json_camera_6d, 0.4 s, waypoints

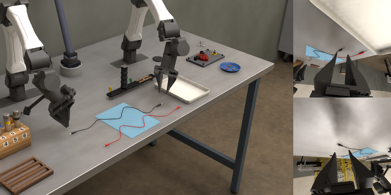R -291 88 1616, 59 69 42, -7 -47 88, 37. L 70 -26 1842, -23 97 -2, 95 22 -21, 29. Camera 937, 4 -87 -50
{"right": {"position": [-0.291, 0.088, 1.616], "rotation": [-0.804, 0.551, 0.225, -0.075, -0.468, 0.880], "gripper": 0.037}, "left": {"position": [0.070, -0.026, 1.842], "rotation": [0.202, 0.072, 0.977, 0.951, 0.222, -0.213], "gripper": 0.029}}

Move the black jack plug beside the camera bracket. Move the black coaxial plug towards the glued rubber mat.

{"right": {"position": [-0.275, 0.113, 1.625], "rotation": [-0.802, 0.555, 0.221, -0.079, -0.465, 0.882], "gripper": 0.037}, "left": {"position": [0.057, 0.018, 1.830], "rotation": [0.211, 0.073, 0.975, 0.949, 0.224, -0.222], "gripper": 0.029}}
